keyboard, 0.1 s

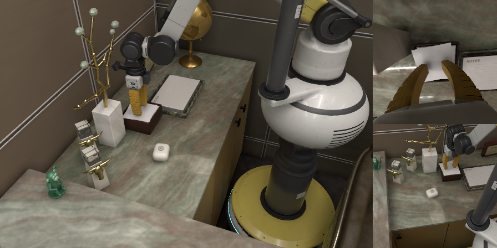R -173 790 990, 0 100 0, 21 0 98, 38. Camera 862, 0 66 75, 100 0 0

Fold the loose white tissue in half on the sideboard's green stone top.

> f3 x1
